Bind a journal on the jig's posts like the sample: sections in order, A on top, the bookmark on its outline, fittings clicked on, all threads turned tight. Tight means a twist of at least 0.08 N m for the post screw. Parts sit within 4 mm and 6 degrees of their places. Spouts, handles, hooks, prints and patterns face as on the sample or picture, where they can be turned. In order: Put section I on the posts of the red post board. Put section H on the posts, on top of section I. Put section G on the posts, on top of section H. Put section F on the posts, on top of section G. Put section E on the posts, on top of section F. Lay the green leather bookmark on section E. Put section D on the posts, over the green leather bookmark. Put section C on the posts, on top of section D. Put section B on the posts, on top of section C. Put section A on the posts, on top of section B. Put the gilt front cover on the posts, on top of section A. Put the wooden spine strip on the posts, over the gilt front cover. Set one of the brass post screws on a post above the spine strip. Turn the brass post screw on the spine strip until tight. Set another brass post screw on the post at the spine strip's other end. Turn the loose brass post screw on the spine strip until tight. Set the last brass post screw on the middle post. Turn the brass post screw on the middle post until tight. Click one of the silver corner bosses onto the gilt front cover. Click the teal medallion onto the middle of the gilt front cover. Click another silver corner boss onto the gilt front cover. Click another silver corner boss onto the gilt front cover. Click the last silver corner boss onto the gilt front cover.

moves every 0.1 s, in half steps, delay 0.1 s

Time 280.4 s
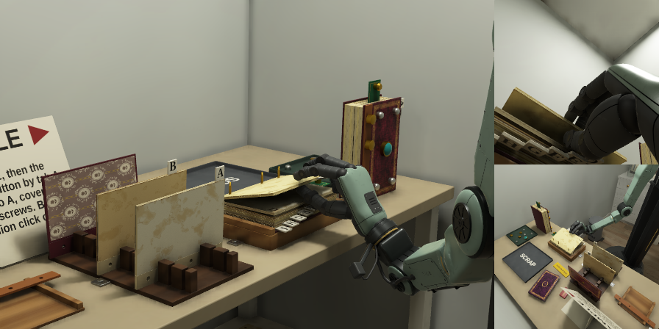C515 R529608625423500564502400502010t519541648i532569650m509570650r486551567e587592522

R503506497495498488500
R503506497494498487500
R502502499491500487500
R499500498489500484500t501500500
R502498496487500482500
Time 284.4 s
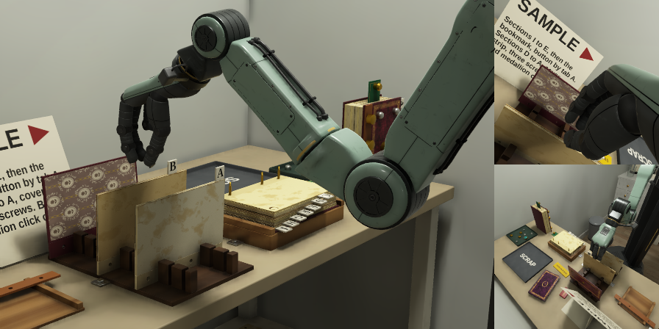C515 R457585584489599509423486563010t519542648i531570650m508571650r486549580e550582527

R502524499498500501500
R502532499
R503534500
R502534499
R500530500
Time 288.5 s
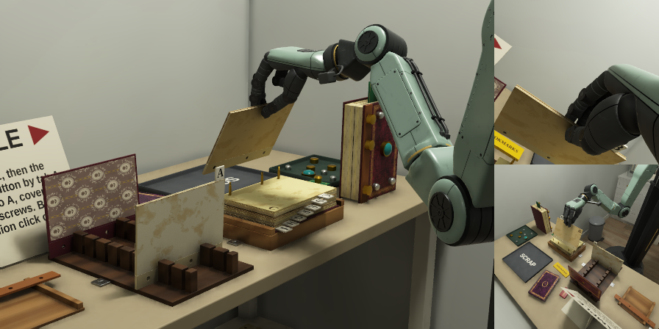C515 R511573627453579539438439550000t520547648i531565650m509565650r486551567e583591524

R535528489521500527500
R532528491521500527500
R529526494519500526500
R526526496518500521500
R523524496516500518500
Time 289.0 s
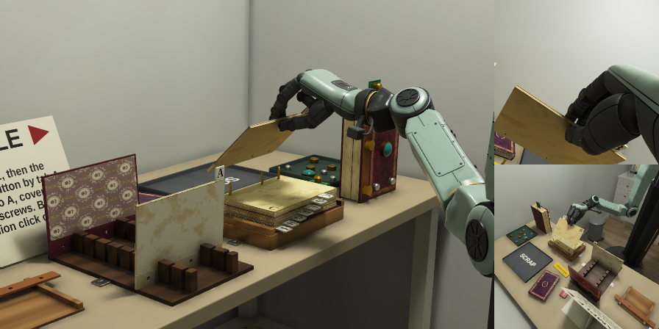C515 R518579625437559551454419537000t520547648i531565650m509565650r486551567e589594509

R520524496516500518500
R519524497516500518500
R519526497514500520500
R517524498514498520500
R516528500517498520500
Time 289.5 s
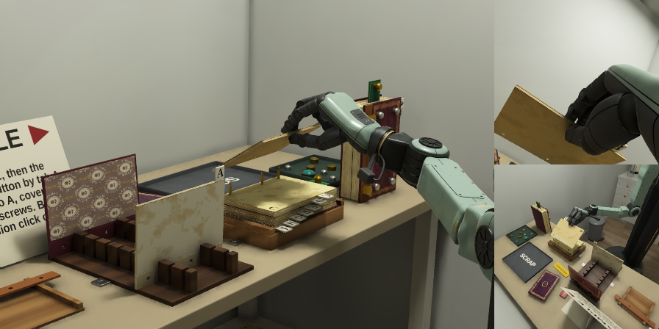C515 R524585625428537558471407524000t520547648i531565650m509565650r486551567e591594503

R517530501518500521500
R515534505516502518500
R512536511512500514500
R506528510507500508500
R502510506503500503500
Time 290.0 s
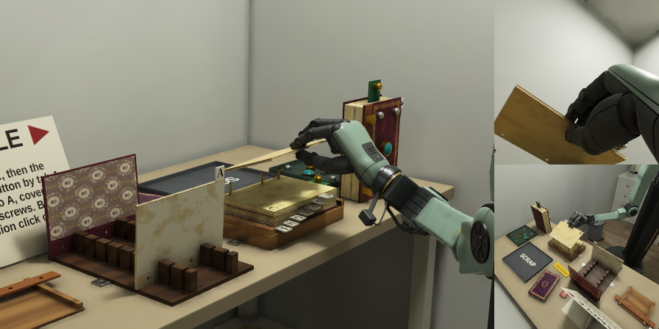C515 R528593626424519562485402512000t520547648i531565650m509565650r486551567e590594507

hold
hold
R500500497
R500508497501500504500
R503516497504500507500
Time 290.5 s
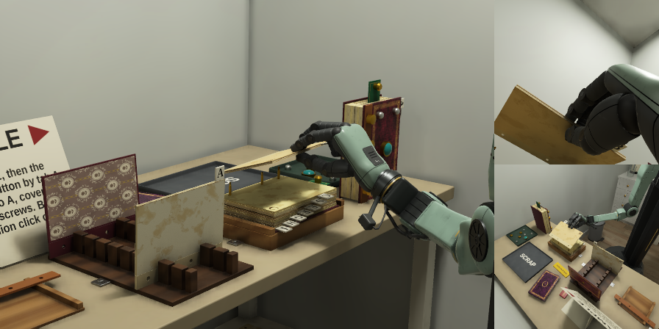C515 R528594626424517562487401511000t520547648i531565650m509565650r486551567e590594509

R503520497505502509500
R503522497506502510500
R502522496506502510500
R502522496507502508500t504524491m498486493
R505522496507500508500
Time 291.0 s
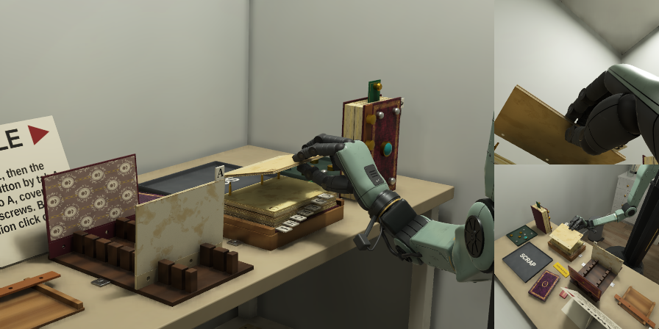C515 R528599625424508564495400506000t520547648i531565650m509565650r486551567e589593512

R503520497505500509500
R502520499504502507500
R502522499504502505500
R502520499503500503500
R500516500
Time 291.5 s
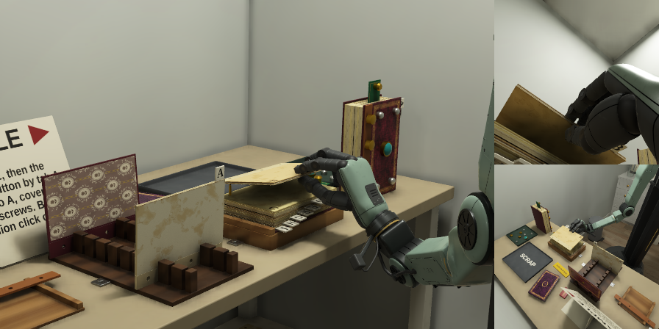C515 R529605625424500565501400501000t520547648i531565650m508565650r486551567e588593517

R500516500501500502500
R500514500
R500508500
hold
R500500500
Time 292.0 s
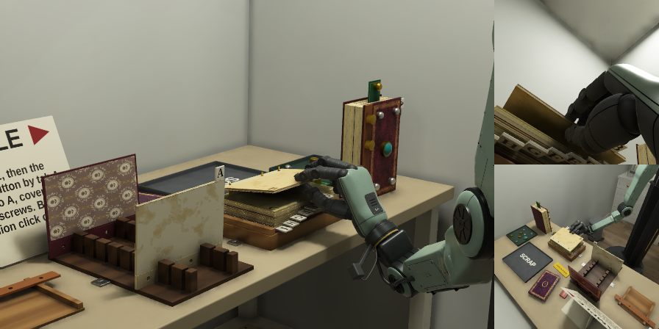C515 R529608625424499565502400501000t520547648i531565650m508565650r486551567e587592521

hold
Rt503518493i497490496m499490494
Rt501506498i499497499m500496498
Rt500499500i501500500m500501500
Ri501501500
Rm500501500
Rt500500499i499501500
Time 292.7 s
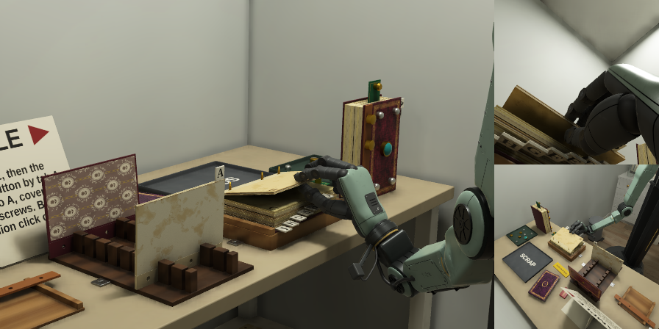C515 R529608625424499565502400501003t519545649i532566650m508567651r486551567e588592521

Rt500498500i499503500m500503500
Rt500497500i500504500m500504500
Rt500497500i500503500m500503500
hold
Rt501499500
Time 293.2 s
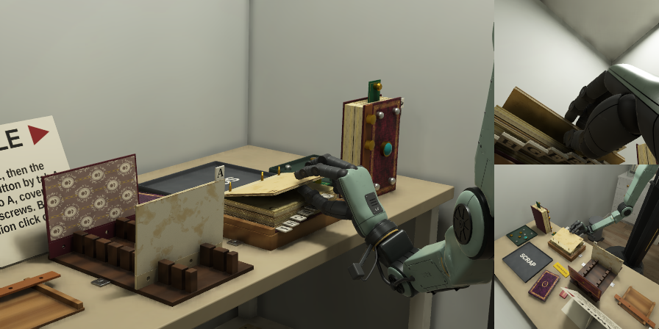C515 R529608625424499565502400501011t519541649i531571650m508571651r486551567e587592521

R500504500498498494500
R500506500495496491500
R502504499494496490500
R502504499492498488500
R500500500490498485500
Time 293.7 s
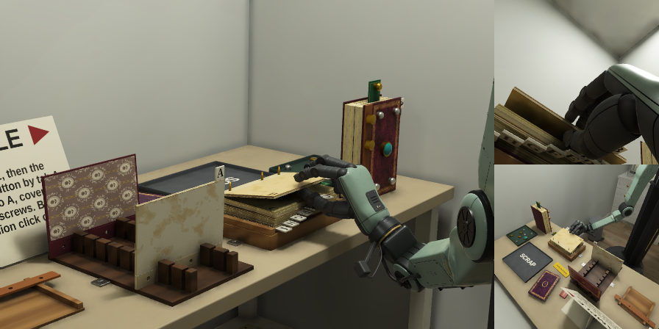C515 R529610625423508563494400506010t520541648i531571650m508571651r486551567e589593517

R499496498487498482500
R503492497486500480500
R509492492486502483500
R517496486491502489500
R521496482495500494500t500501500
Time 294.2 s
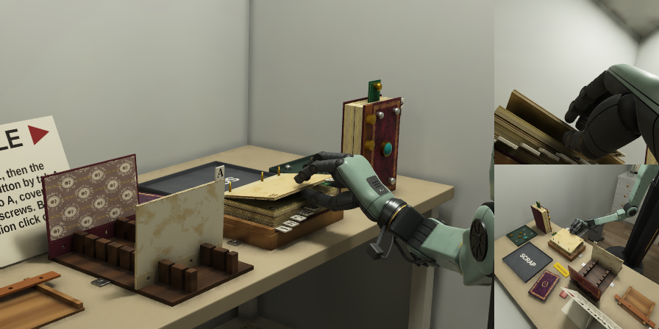C515 R531609623426527561479404517011t520541649i531571650m508571651r486551567e590594506

R514478485491498489500
R506456492486500483500r500499502
R499446493484500482500m500500499r500498506
R483454486484500482500r500497508
R469460482486500480500t499500500r500498508
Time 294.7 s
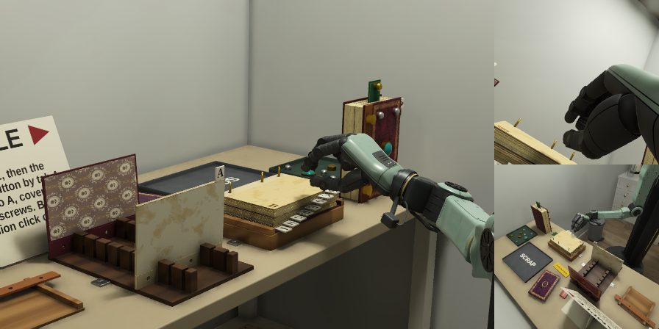C515 R533601620430543557467410528010t520541649i531571650m508571650r487550571e591594499

R463464482487500482500r500499506
R462466483486500483500r500500504
R459468480486500483500
R456468480487500485500
R456470480487500485500r500500501
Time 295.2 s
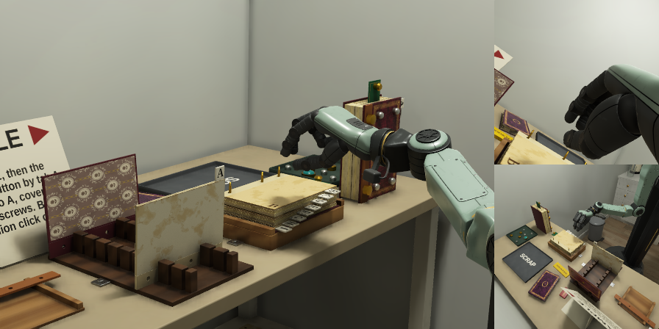C515 R522592614439562550452421539010t519541649i531571650m508571650r487548579e592594495

R455470481486500483500
R452470478484498482500
R451468476484500482500
R451468476484500482500
R442470466483500480500
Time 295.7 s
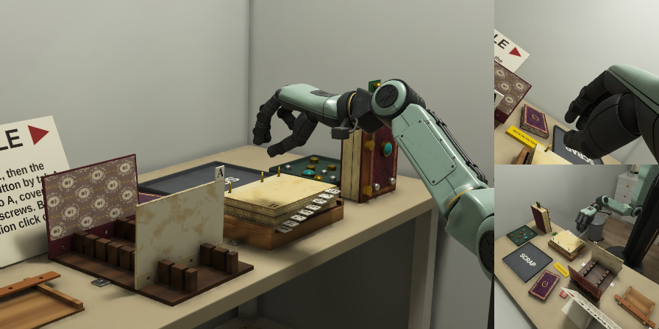C515 R510584608451577540440437549010t519541649i531571650m508571650r486548580e591594501

R430474449481500474500
R426480435479500473500
R428490425479500476500
R428500419480500477500
R428502416480498477500
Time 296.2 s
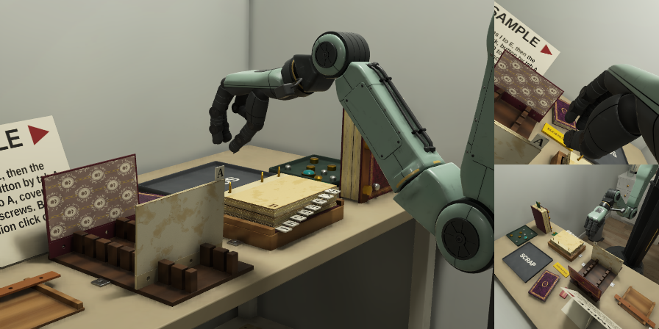C515 R491580591471592524429462559010t519541649i531571650m508571650r486548580e581593513

R431502419482498479500
R434502423482500479500
R447510438486500483500
R470524465491498492500
R488524486495498497500
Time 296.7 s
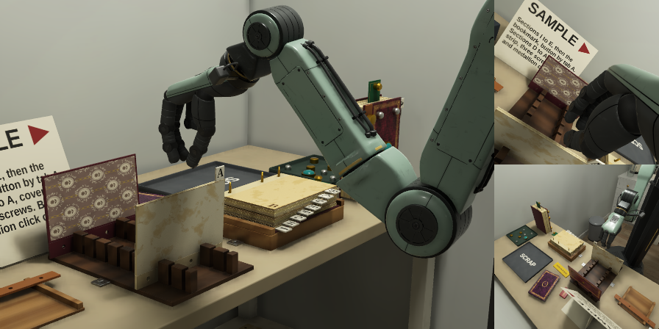C515 R475582570488599510424485563010t519541649i531571650m508571650r486548580e563589518

R497512497
hold
hold
hold
R503512500
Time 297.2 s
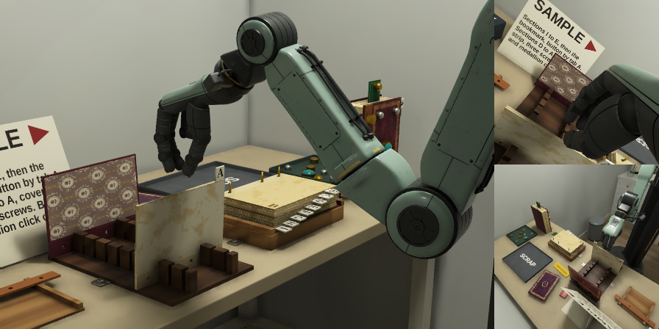C515 R474585569489599509423486563010t519541649i531571650m508571650r486548580e563589517

R506526500
R503534500
R500534500
R500534500
R500530500
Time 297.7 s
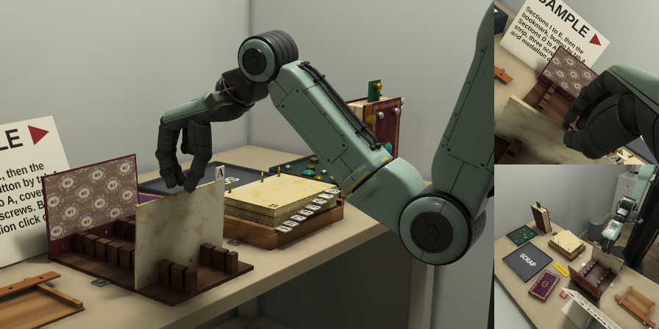C515 R475594569489599509423486563010t519541649i531571650m508571650r486548580e568591515

R502526499
R502522499
hold
R500502500
hold
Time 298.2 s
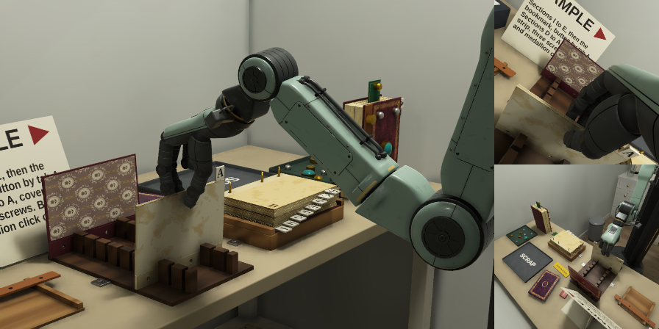C515 R475598569489599509423486563010t519541649i531571650m508571650r486548580e571591513

hold
Rt500503500i500495500m500497500
Rt500505500i500494500m500495500
Ri500493499m500495500
Rt500505500i499499499m500499500
Rt500500499i499497499m500499499
Rt501509497i498493498m500495498r500500498
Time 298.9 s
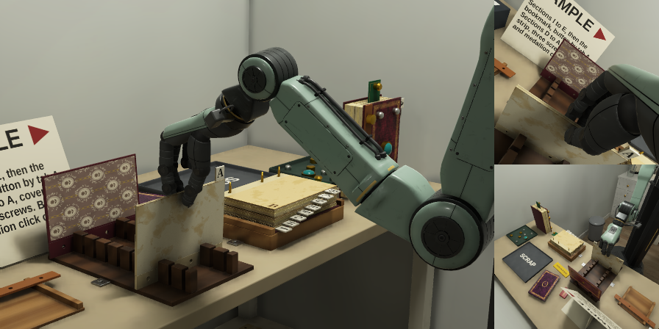C515 R475598569489599509423486563003t519546649i531567650m508568650r486548580e571591513

R500490500t502518493i498487496m499490495r500500496
R498472501499500498500t503524491i497485494m499487494
R497452505499500498500r500500496
R498442507497500497500r500500497
R507438518t503523490r500500497
